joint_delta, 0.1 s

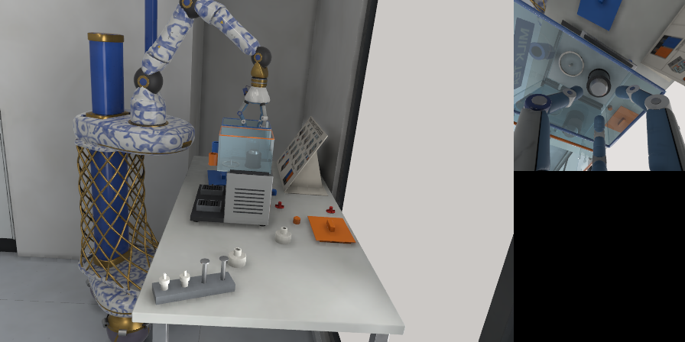R joints -19 24 -11 102 5 55 -23, 504 81 1024, -1 0 -100, 87 49 -1, 55, tips 0 -36 146, 31 18 147, -31 18 146. Torso joints 582. Base. Camera 1162 -1249 1349, -41 86 -32, 89 45 9

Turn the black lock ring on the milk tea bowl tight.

R495529493521515450489501t500500500i501500500m500500500 B500500500
